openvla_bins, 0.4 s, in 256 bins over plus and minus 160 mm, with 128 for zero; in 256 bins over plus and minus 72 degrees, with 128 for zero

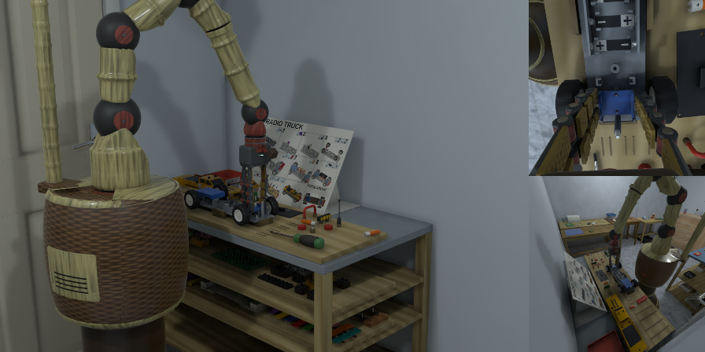R -27 79 2196, 0 97 24, 73 -16 66, 48. Camera 697, -1 -97 -25

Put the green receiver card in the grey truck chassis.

128 118 126 128 128 128 93
